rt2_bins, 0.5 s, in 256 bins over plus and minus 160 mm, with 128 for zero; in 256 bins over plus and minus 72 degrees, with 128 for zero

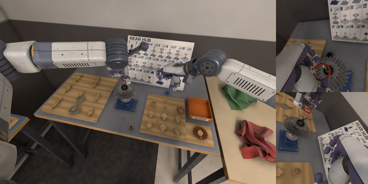R 590 -2 199, 11 18 -98, 48 85 21, 30, tips 16 16 107, 16 78 108, 6 43 74, -10 40 66, -22 39 60. L 568 180 211, 10 -18 -98, -78 -63 4, 22, tips 16 -21 107, 17 -72 108, 6 -45 65, -10 -42 57, -22 -42 52. Base. Head 13 45. Camera 129 18 596, 68 16 -71, 23 -97 0

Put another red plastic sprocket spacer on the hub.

0 128 128 128 128 128 128 176 128 128 128 128 128 128 128 128 128 128 128 128 128 128 128 140 137 83 128 127 126 235 129 127 129 128 128 128 128 128 128 128 127 127 128 128 127 128 128 128 128 128
